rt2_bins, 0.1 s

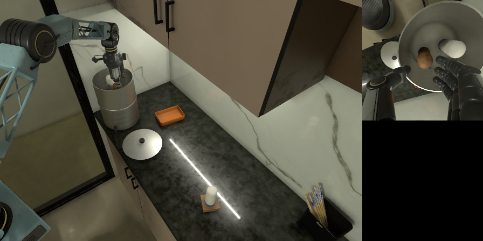R 872 275 341, 0 0 -100, 69 73 0, 58, tips 0 -42 176, 30 40 178, 0 40 178, -30 39 178. Camera 161 -621 1141, 58 39 -72, 56 -83 1

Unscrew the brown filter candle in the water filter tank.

0 126 127 128 128 128 92 157 128 128 128 128 128 128 128 128 128 128 128 128
